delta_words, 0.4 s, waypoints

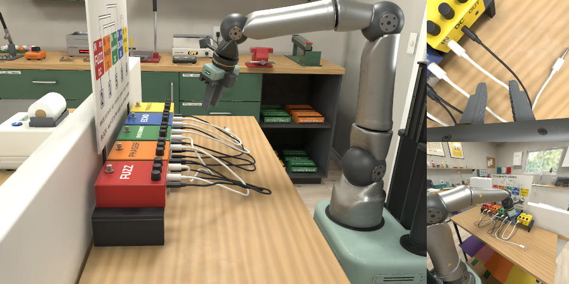R -1 280 1059, -26 94 22, 64 0 77, 28. Camera 409, 1 35 94, 100 -3 0

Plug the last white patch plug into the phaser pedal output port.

R right 42 away 66 cw 25 close 5
